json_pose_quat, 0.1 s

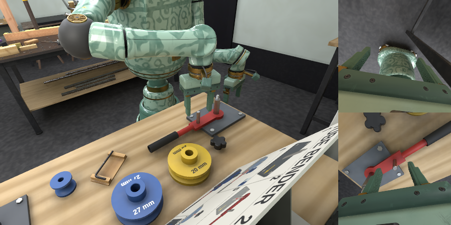R 442 -224 898, 0 0 -100, -51 -86 0, 62. L 395 114 754, 0 0 -100, 0 -100 0, 110. Base. Camera 739 -648 1252, -58 57 -58, 73 68 -6
{"right": {"position": [0.442, -0.224, 0.898], "rotation": [0.001, 0.964, -0.266, -0.001], "gripper": 0.062}, "left": {"position": [0.395, 0.114, 0.754], "rotation": [0.000, -1.000, 0.000, 0.001], "gripper": 0.110}, "base": [0.000, 0.000, 0.000]}

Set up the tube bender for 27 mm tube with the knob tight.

{"right": {"position": [0.443, -0.234, 0.937], "rotation": [0.001, 0.960, -0.279, -0.001]}}
